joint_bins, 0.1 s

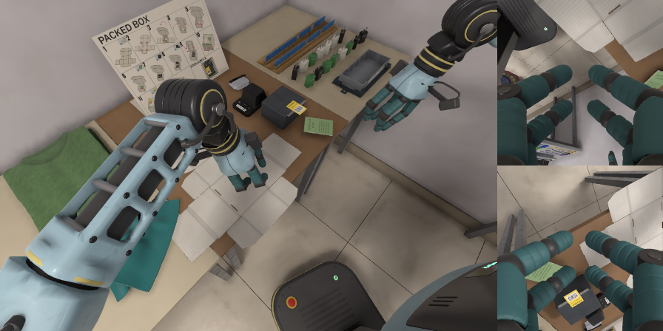R joints 103 60 -94 113 -69 78 143, 434 -154 241, 0 35 -94, 0 94 35, 9, tips 19 -13 130, 19 12 129, -19 12 129, -19 -12 129. L joints 110 60 -102 110 -62 78 28, 432 169 246, -7 -36 -93, 94 -32 6, 13, tips 19 15 131, 19 -15 130, -19 -15 130, -19 15 130. Torso joints 700. Base. Camera 228 264 654, 47 -19 -86, -42 -91 -2

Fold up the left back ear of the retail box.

125 129 128 128 129 123 126 41 128 128 128 128 128 128 128 128 128 128 128 128 126 128 127 126 128 123 140 40 128 128 128 128 128 128 128 128 128 128 128 128 128 128 128 128
